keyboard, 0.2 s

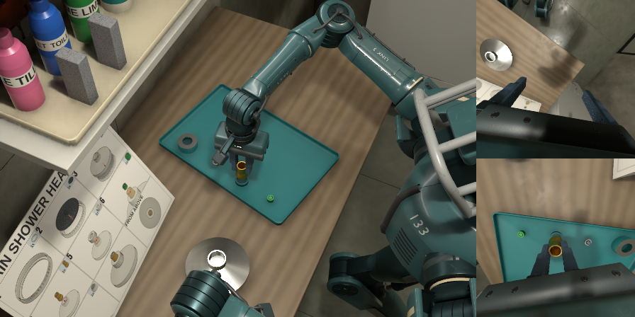R -5 1151 802, 0 100 0, -95 0 32, 22. L -58 960 313, 0 100 0, -10 0 -100, 110. Base. Camera 1221, -1 81 58, 100 1 0

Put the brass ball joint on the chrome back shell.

R> a5 r33 s20 q8 x22
